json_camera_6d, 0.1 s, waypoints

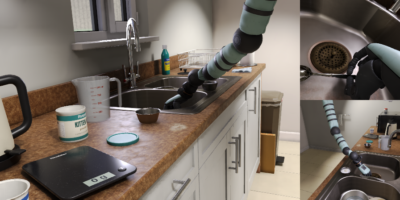R 99 98 1439, -6 99 9, -70 -10 70, 0, tips 14 35 109, 21 52 109, 5 44 66, -12 42 58, -27 39 53. Base. Camera 429, -6 -97 -21
{"arm": {"position": [0.099, 0.098, 1.439], "rotation": [-0.707, 0.024, -0.707, -0.705, -0.104, 0.702], "gripper": 0.000, "thumb": [0.014, 0.035, 0.109], "index": [0.021, 0.052, 0.109], "middle": [0.005, 0.044, 0.066], "ring": [-0.012, 0.042, 0.058], "little": [-0.027, 0.039, 0.053]}, "base": [0.000, 0.000, 0.000]}

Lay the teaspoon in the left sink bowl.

{"arm": {"position": [0.099, 0.099, 1.438], "rotation": [-0.707, 0.027, -0.707, -0.705, -0.105, 0.701], "gripper": 0.000, "thumb": [0.016, 0.042, 0.106], "index": [0.020, 0.047, 0.106], "middle": [0.005, 0.044, 0.064], "ring": [-0.012, 0.042, 0.057], "little": [-0.027, 0.039, 0.054]}, "base": [0.000, 0.000, 0.000]}
